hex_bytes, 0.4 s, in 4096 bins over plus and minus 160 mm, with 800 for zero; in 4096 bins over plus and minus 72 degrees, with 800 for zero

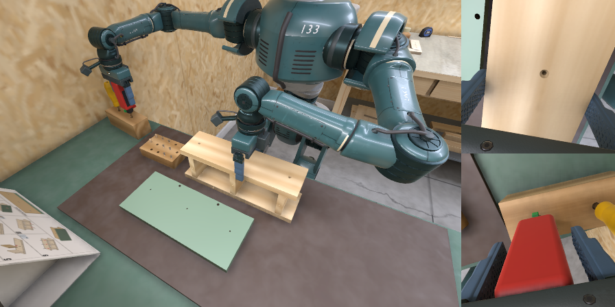R -404 424 743, -1 100 -1, -81 -1 58, 70. L 42 445 422, 0 100 0, 49 0 87, 100. Base. Camera 1429, -1 70 72, 100 2 0

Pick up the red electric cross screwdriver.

805807809800800800BB280080080080080080038A800800800
